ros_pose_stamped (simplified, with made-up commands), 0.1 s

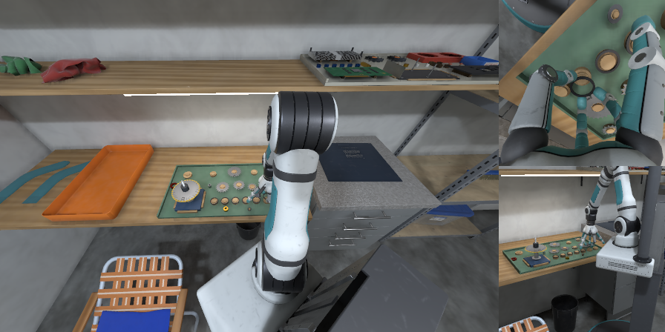R 353 -234 62, 0 0 -100, 82 -57 0, 39, tips 0 -26 146, 99 -33 140, 17 23 146, -16 22 146, -103 -33 138. Base. Camera 6 137 781, 57 -42 -71, -59 -81 0
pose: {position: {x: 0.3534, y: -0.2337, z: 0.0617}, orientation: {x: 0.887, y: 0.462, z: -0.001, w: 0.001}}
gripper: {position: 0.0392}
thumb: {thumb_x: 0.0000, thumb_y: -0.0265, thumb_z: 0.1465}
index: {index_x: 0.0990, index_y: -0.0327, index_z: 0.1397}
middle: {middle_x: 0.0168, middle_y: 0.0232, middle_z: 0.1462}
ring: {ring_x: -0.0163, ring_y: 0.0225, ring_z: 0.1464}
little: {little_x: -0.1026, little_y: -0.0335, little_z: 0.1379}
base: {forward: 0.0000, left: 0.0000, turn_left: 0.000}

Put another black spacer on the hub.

pose: {position: {x: 0.3541, y: -0.2327, z: 0.0642}, orientation: {x: 0.887, y: 0.462, z: -0.001, w: 0.001}}
gripper: {position: 0.0246}
thumb: {thumb_x: 0.0000, thumb_y: -0.0222, thumb_z: 0.1448}
index: {index_x: 0.0975, index_y: -0.0321, index_z: 0.1407}
middle: {middle_x: 0.0142, middle_y: 0.0195, middle_z: 0.1446}
ring: {ring_x: -0.0137, ring_y: 0.0190, ring_z: 0.1447}
little: {little_x: -0.1025, little_y: -0.0334, little_z: 0.1380}
base: {forward: 0.0001, left: 0.0000, turn_left: 0.000}
